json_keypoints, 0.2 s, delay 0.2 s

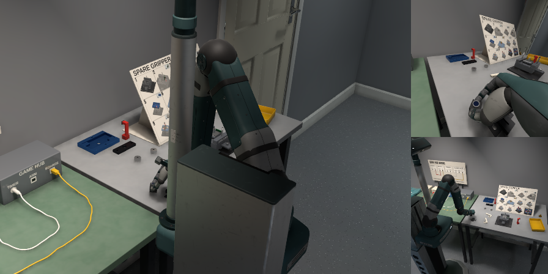R 196 463 37, -31 48 -82, 84 54 0, 9, tips 15 29 124, 16 63 125, 7 44 68. Base. Camera -895 -460 1017, 72 49 -49, 59 -81 6
{"arm": {"points": [232.3, 405.5, 135.4, 183.4, 455.1, 36.6, 207.8, 470.6, 36.6], "thumb": [15.4, 29.4, 123.9], "index": [16.0, 62.9, 125.1], "middle": [6.8, 43.9, 68.0]}, "base": [0.0, 0.0, 0.000]}

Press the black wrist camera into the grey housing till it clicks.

{"arm": {"points": [232.3, 405.8, 148.0, 187.2, 457.8, 49.2, 204.1, 468.5, 49.2], "thumb": [16.5, 43.3, 119.5], "index": [18.0, 48.5, 120.4], "middle": [6.9, 43.9, 63.1]}}
